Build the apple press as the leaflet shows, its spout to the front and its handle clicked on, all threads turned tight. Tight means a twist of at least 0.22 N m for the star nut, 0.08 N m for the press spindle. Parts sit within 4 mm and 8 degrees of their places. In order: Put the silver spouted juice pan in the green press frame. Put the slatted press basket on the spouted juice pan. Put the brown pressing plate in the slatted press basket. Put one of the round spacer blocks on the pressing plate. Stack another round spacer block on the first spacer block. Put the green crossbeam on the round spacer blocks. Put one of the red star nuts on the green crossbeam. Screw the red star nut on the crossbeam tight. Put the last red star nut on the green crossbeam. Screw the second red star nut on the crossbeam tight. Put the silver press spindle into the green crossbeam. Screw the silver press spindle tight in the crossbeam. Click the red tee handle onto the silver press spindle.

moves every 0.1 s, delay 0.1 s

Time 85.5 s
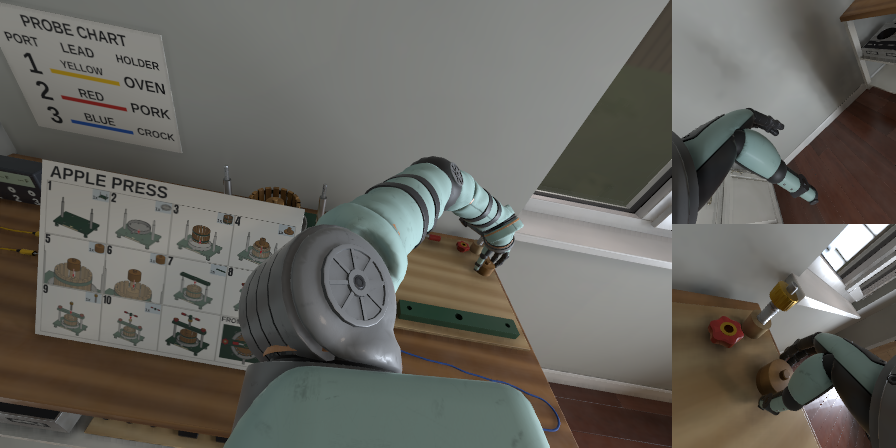C538 R626628385500600500591500542051t513507605i518571605m503571605e546552346 L411567134500600500600500491081t513510603i518411604m503411605e491548091 E415538

Rt500504500i500495500m500495500
Rt500504500i500495500m500495500
Rt500504500i500495500m500495500
Rt500504500i500495500m500495500
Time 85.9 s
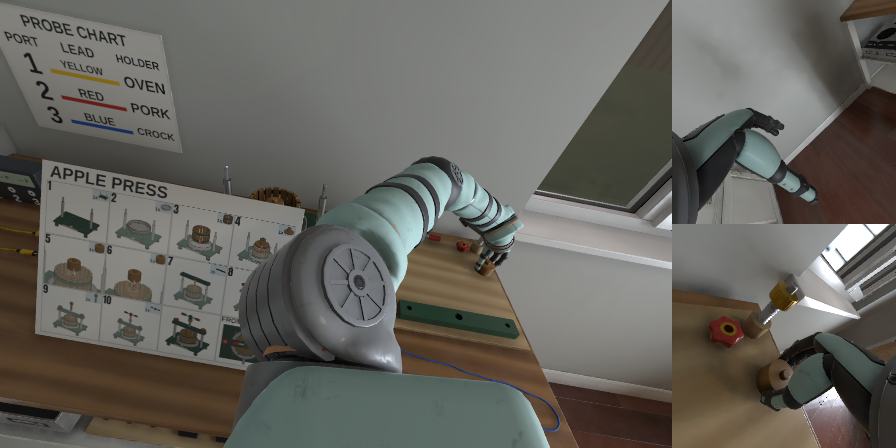C538 R626628385500600500591500542041t513512605i518565605m503565605e546552346 L411567134500600500600500491081t513510603i518411604m503411605e491548091 E415538

Rt500504500i500495500m500495500
Rt500502500i500499500m500499500
Rt500508499i500496499m500498499
Rt501514498i499493499m500497499
Rt501516497i499491498m500495498
Rt501517497i499490498m500494498
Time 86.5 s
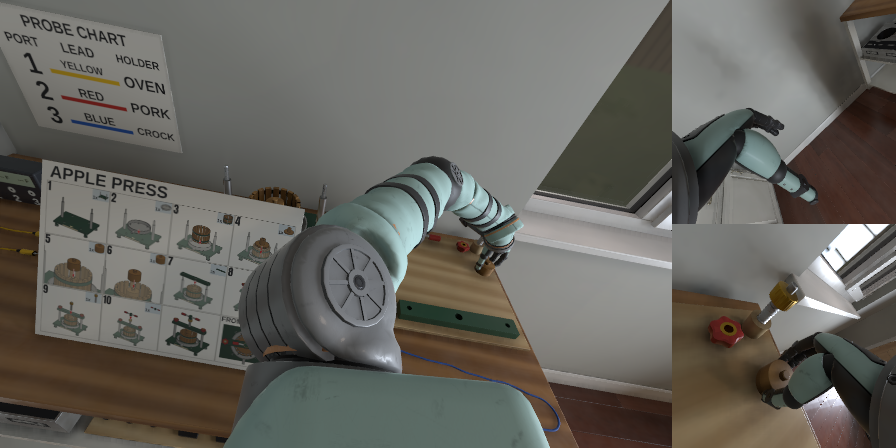C538 R626628385500600500591500542037t513513604i518563605m503564605e546552346 L411567134500600500600500491081t513510603i518411604m503411605e491548091 E415538

Ri500489498m501493498
hold
hold
hold
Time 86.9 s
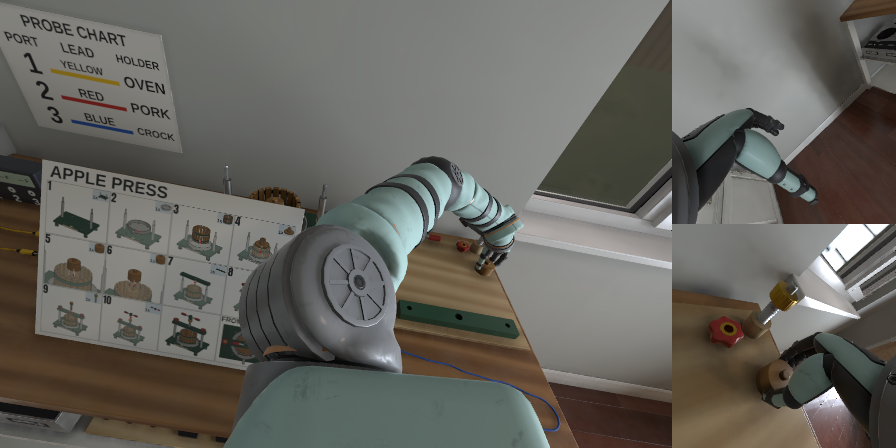C538 R626628385500600500591500542037t513513604i518563605m504563605e546552346 L411567134500600500600500491081t513510603i518411604m503411605e491548091 E415538

hold
hold
R499499499
hold
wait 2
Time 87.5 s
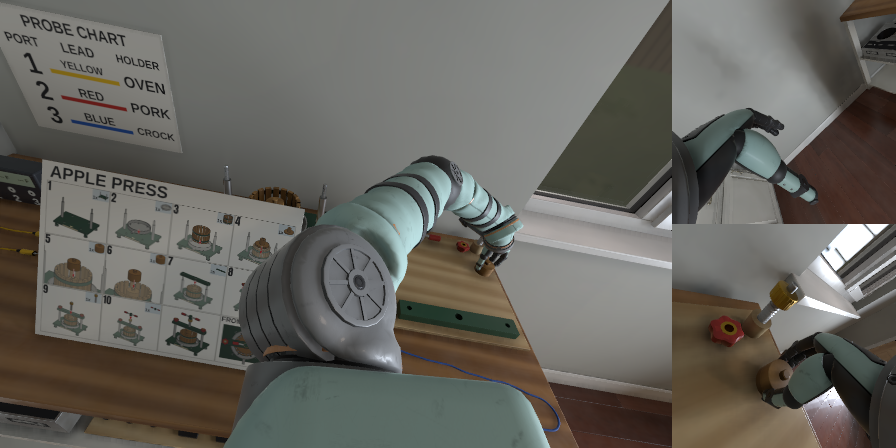C538 R625628385500600500591500542037t513513604i518563605m504563605e546552346 L411567134500600500600500491081t513510603i518411604m503411605e491548091 E415538

R497483500
R491468500500498500500
R476466501500495500500
R460470501500491500500
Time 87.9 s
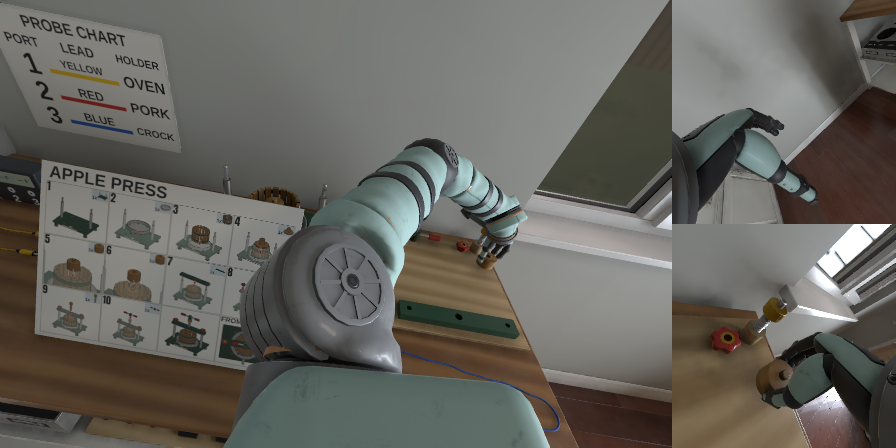C538 R620618386500600501589500545037t513513604i518563605m504563605e538543350 L411567134500600500600500492081t513510603i518411604m503411605e491548091 E415538

R452472501499490500500
R450474502499490501500
R451475502499489501500
R452475501499489500500
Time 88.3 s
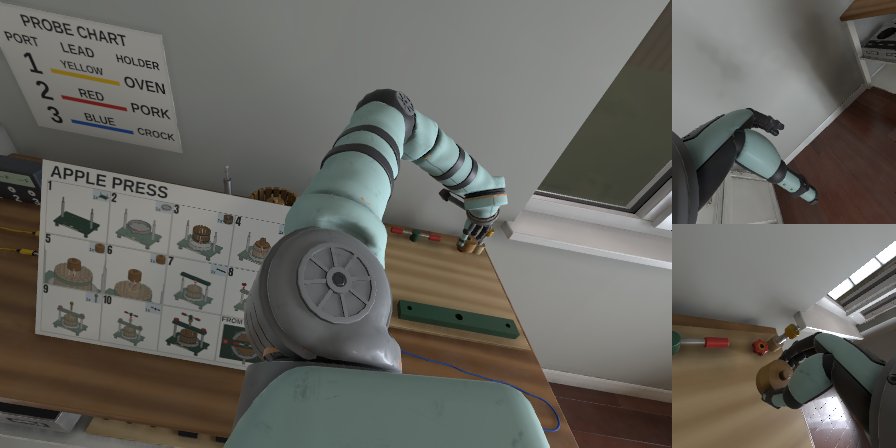C538 R602608386500600501582499557037t513513604i518563605m504563605e523534355 L411567134500600500600500492081t513510603i518411604m503411605e491548091 E415538

R451474501499490501500
R451474501500490501500
R452474502500489501500
R451475502499489501500
